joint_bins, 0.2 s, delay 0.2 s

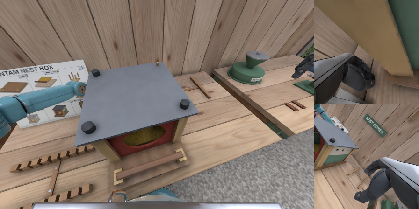R joints 69 113 -40 118 133 -58 -26, 356 -396 369, 21 15 -97, 79 55 26, 65, tips 15 7 124, 23 87 125, 6 87 125. L joints 80 48 -95 68 94 -33 -12, 612 307 19, 1 -1 -100, -87 48 -1, 21, tips 15 -29 124, 23 -65 125, 6 -65 125. Torso joints 328. Base. Head 0 48. Camera 140 0 532, 67 0 -74, 0 -100 0

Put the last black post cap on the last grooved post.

128 128 128 128 128 128 128 171 128 128 128 128 128 128 128 128 128 134 132 129 134 125 122 133 17 128 128 128 128 128 128 128 128 128 128 128 128 128 128 128
